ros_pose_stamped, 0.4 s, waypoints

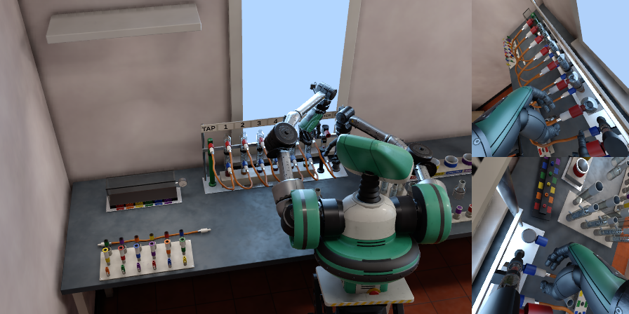R 615 -5 138, 4 62 -78, -14 -77 -62, 29, tips 15 24 124, 24 69 125, 6 69 125, -10 40 66, -21 39 59. L 595 83 257, 5 -32 -95, 24 -92 32, 29, tips 15 -25 124, 23 -68 125, 6 -69 125, -10 -40 66, -21 -39 59. Base. Camera -1116 447 1520, 79 -2 -62, -4 -100 -2
right_pose: {position: {x: 0.6150, y: -0.0051, z: 0.1378}, orientation: {x: -0.942, y: 0.072, z: 0.006, w: 0.328}}
right_gripper: {position: 0.0293}
right_thumb: {thumb_x: 0.0153, thumb_y: 0.0245, thumb_z: 0.1243}
right_index: {index_x: 0.0237, index_y: 0.0687, index_z: 0.1253}
right_middle: {middle_x: 0.0062, middle_y: 0.0688, middle_z: 0.1253}
right_ring: {ring_x: -0.0097, ring_y: 0.0402, ring_z: 0.0663}
right_little: {little_x: -0.0213, little_y: 0.0388, little_z: 0.0594}
left_pose: {position: {x: 0.5948, y: 0.0831, z: 0.2571}, orientation: {x: 0.979, y: 0.122, z: 0.003, w: 0.165}}
left_gripper: {position: 0.0291}
left_thumb: {thumb_x: 0.0150, thumb_y: -0.0249, thumb_z: 0.1242}
left_index: {index_x: 0.0233, index_y: -0.0685, index_z: 0.1252}
left_middle: {middle_x: 0.0062, middle_y: -0.0694, middle_z: 0.1250}
left_ring: {ring_x: -0.0095, ring_y: -0.0403, ring_z: 0.0656}
left_little: {little_x: -0.0210, little_y: -0.0386, little_z: 0.0592}
base: {forward: 0.0000, left: 0.0000, turn_left: 0.000}

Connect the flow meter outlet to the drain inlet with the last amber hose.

right_pose: {position: {x: 0.5495, y: -0.1169, z: 0.1869}, orientation: {x: -0.956, y: 0.116, z: -0.046, w: 0.264}}
right_gripper: {position: 0.0290}
right_thumb: {thumb_x: 0.0152, thumb_y: 0.0248, thumb_z: 0.1243}
right_index: {index_x: 0.0231, index_y: 0.0693, index_z: 0.1254}
right_middle: {middle_x: 0.0061, middle_y: 0.0694, middle_z: 0.1254}
right_ring: {ring_x: -0.0097, ring_y: 0.0402, ring_z: 0.0664}
right_little: {little_x: -0.0206, little_y: 0.0389, little_z: 0.0589}
left_pose: {position: {x: 0.5466, y: 0.1765, z: 0.3081}, orientation: {x: 0.988, y: -0.081, z: 0.034, w: 0.125}}
left_gripper: {position: 0.0293}
left_thumb: {thumb_x: 0.0152, thumb_y: -0.0243, thumb_z: 0.1242}
left_index: {index_x: 0.0234, index_y: -0.0689, index_z: 0.1247}
left_middle: {middle_x: 0.0062, middle_y: -0.0693, middle_z: 0.1250}
left_ring: {ring_x: -0.0096, ring_y: -0.0405, ring_z: 0.0657}
left_little: {little_x: -0.0207, little_y: -0.0386, little_z: 0.0592}
base: {forward: 0.0001, left: 0.0000, turn_left: 0.000}
